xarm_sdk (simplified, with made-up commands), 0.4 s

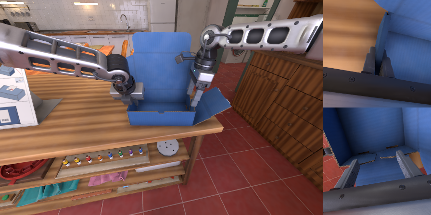R 516 -122 83, 0 15 -99, 100 0 0, 77. L 534 120 42, 48 0 -88, -1 -100 0, 9. Base. Head 0 38. Camera 123 0 334, 79 0 -61, 0 -100 0
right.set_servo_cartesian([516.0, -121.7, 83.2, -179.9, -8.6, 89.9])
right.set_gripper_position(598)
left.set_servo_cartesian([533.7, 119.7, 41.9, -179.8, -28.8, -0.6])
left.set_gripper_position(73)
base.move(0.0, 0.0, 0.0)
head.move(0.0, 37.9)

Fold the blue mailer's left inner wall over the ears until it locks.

right.set_servo_cartesian([516.5, -121.8, 73.4, -179.5, -8.2, 90.0])
right.set_gripper_position(602)
left.set_servo_cartesian([534.8, 119.8, 7.0, -179.8, -27.8, -0.1])
left.set_gripper_position(71)
base.move(0.0, -0.2, 0.0)
